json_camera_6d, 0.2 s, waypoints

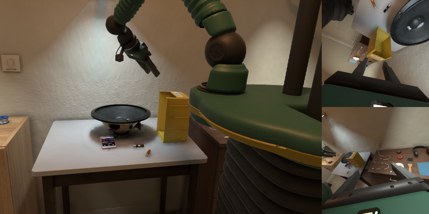R 727 -200 1036, -63 32 71, 75 2 66, 110. L -38 -153 1093, 48 56 67, -63 -31 71, 52. Base. Camera 513, 5 -96 -28
{"right": {"position": [0.727, -0.200, 1.036], "rotation": [-0.196, -0.949, 0.248, 0.754, 0.015, 0.656], "gripper": 0.110}, "left": {"position": [-0.038, -0.153, 1.093], "rotation": [-0.607, 0.768, -0.204, -0.631, -0.310, 0.711], "gripper": 0.052}, "base": [0.000, 0.000, 0.000]}

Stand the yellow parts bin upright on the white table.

{"right": {"position": [0.726, -0.200, 1.037], "rotation": [-0.196, -0.949, 0.247, 0.754, 0.015, 0.656], "gripper": 0.110}, "left": {"position": [-0.028, -0.124, 1.121], "rotation": [-0.661, 0.739, -0.134, -0.505, -0.305, 0.808], "gripper": 0.052}, "base": [0.000, 0.000, 0.000]}
